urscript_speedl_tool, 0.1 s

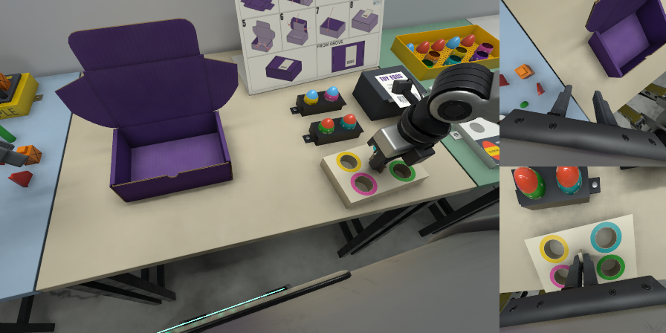R 270 431 287, -4 99 13, 94 0 33, 5. L -393 326 235, 30 93 21, 83 -14 -55, 40. Base. Head -17 57. Camera 476, 0 84 54, 100 0 0

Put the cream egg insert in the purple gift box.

speedl(in_tool([0.038, -0.027, -0.171, 0.00, 0.01, 0.03]), a=5) # right
rq_move(245) # right
speedl(in_tool([0.000, 0.000, 0.000, 0.00, 0.00, 0.00]), a=5) # left
rq_move(162) # left
set_base([0.000, 0.000, 0.00])
set_head([0.00, 0.00])
